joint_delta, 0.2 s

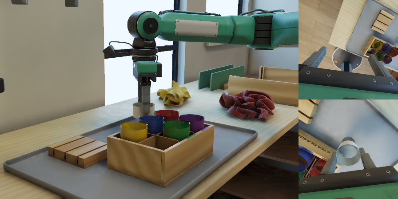R joints 81 50 -81 97 85 -93 14, 611 -293 98, 0 0 -100, 53 -85 0, 57. L joints 119 24 -98 84 116 -97 59, 603 91 355, 0 0 -100, 0 -100 0, 110. Torso joints 548. Base. Camera 255 534 331, 37 -90 -23, -92 -38 1

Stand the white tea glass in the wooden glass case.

R534499499502524477505495 L499501499502499502501500 T502 B500500500
